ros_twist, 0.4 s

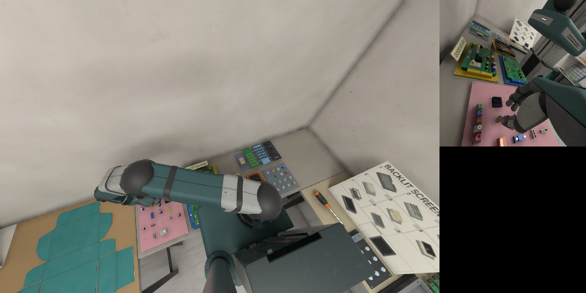R 285 417 875, 10 -11 -99, -59 -81 3, 20, tips 15 29 124, 24 64 125, 6 64 125. Base. Camera 6 150 1684, 51 -18 -84, -32 -95 0

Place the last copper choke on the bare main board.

twist: {linear: {x: -0.001, y: -0.003, z: -0.060}, angular: {x: 0.00, y: 0.00, z: 0.00}}
gripper: {position: 0.020}
thumb: {thumb_x: 0.000, thumb_y: 0.000, thumb_z: 0.000}
index: {index_x: 0.000, index_y: 0.000, index_z: 0.000}
middle: {middle_x: 0.000, middle_y: 0.000, middle_z: 0.000}
cmd_vel: {linear: {x: 0.000, y: 0.000}, angular: {z: 0.000}}
